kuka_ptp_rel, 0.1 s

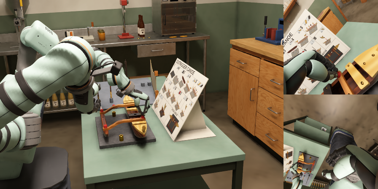R joints 99 130 -57 96 -67 132 -93, 339 -386 382, 34 93 -15, -28 -5 -96, 20, tips 13 23 105, 20 56 106, 5 56 105. L joints 109 63 -81 121 90 -95 116, 544 111 115, 4 3 -100, -100 0 -4, 0, tips 13 -33 104, 20 -42 105, 5 -42 105. Torso joints 134. Base. Camera 318 -1127 626, 17 93 -32, 98 -19 -5

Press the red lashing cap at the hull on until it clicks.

R: PTP_REL {A1 -0.02, A2 -0.09, A3 0.02, A4 -0.04, A5 -0.02, A6 -0.03, A7 0.05}
L: PTP_REL {A1 -0.26, A2 -0.07, A3 -0.09, A4 0.03, A5 -0.35, A6 0.12, A7 0.08}
L: SET_thumb({thumb_x 0.3, thumb_y -1.4, thumb_z -0.7})
L: SET_index({index_x -0.2, index_y 1.0, index_z -0.7})
L: SET_middle({middle_x 0.1, middle_y 1.1, middle_z -0.9})
